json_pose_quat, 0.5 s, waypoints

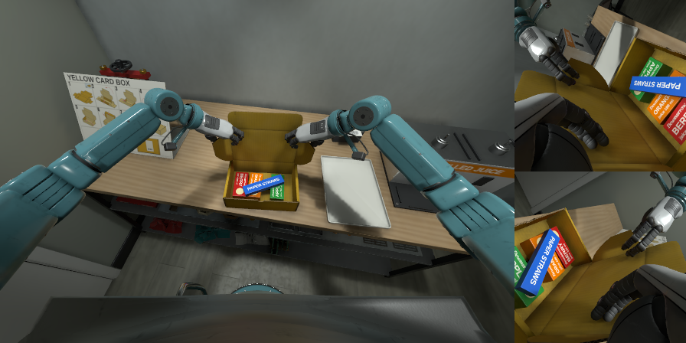R 549 -147 955, 41 -3 -91, 10 100 1, 29, tips 15 30 122, 20 69 124, 5 80 124. L 564 103 957, 41 -2 -91, 3 100 -1, 40, tips 14 -23 124, 21 -73 125, 5 -82 125. Base. Head 0 54. Camera 123 0 1407, 58 0 -81, 0 -100 0
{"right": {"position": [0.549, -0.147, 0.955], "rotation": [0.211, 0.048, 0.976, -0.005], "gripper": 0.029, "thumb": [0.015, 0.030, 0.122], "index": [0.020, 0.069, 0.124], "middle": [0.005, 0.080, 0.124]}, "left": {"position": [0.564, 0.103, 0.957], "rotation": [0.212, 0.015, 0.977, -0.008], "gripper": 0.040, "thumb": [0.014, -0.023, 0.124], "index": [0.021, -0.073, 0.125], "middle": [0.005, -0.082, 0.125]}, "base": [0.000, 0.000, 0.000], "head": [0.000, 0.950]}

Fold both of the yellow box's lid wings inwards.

{"right": {"position": [0.530, -0.119, 0.958], "rotation": [0.212, 0.167, 0.963, 0.023], "gripper": 0.009, "thumb": [0.016, 0.038, 0.122], "index": [0.021, 0.061, 0.124], "middle": [0.004, 0.065, 0.124]}, "left": {"position": [0.542, 0.079, 0.959], "rotation": [0.212, -0.105, 0.971, -0.035], "gripper": 0.042, "thumb": [0.015, -0.015, 0.125], "index": [0.021, -0.076, 0.125], "middle": [0.004, -0.076, 0.125]}}
